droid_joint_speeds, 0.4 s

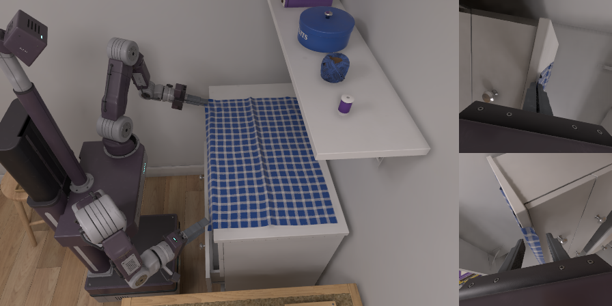R joints 54 35 142 85 77 -75, 393 -212 850, 73 64 -24, -30 0 -95, 47. L joints 66 29 140 106 71 -78, 411 398 868, 96 -7 -27, 27 0 96, 2. Torso joints 479. Camera 454 -729 1842, 4 64 -76, 100 -6 0

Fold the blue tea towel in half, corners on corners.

[-0.21, -0.01, -0.11, 0.23, 0.00, 0.11, 0.57, 0.00, 0.00, 0.00, 0.00, 0.00, 0.00, 1.00, 0.000]
